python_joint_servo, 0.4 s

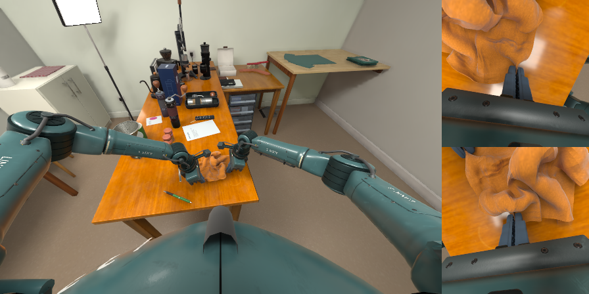R joints 60 18 -81 65 -103 64 -49, 521 -39 766, 1 31 -95, 100 4 3, 2. L joints 84 27 -124 88 -91 35 -14, 467 84 766, 9 -30 -95, -97 -24 -2, 3. Torso joints 414. Base. Head 0 46. Camera 108 0 1343, 70 0 -71, 0 -100 0
right.servo_j([1.041, 0.313, -1.421, 1.132, -1.800, 1.110, -0.863])
right.gripper.move(0.002)
left.servo_j([1.460, 0.465, -2.172, 1.537, -1.589, 0.609, -0.250])
left.gripper.move(0.003)
torso.move(0.414)
base.move(0.000, 0.000, 0.000)
head.move(-0.002, 0.798)

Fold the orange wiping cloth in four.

right.servo_j([1.057, 0.326, -1.420, 1.166, -1.792, 1.143, -0.837])
right.gripper.move(0.000)
left.servo_j([1.482, 0.479, -2.167, 1.567, -1.579, 0.632, -0.244])
left.gripper.move(0.000)
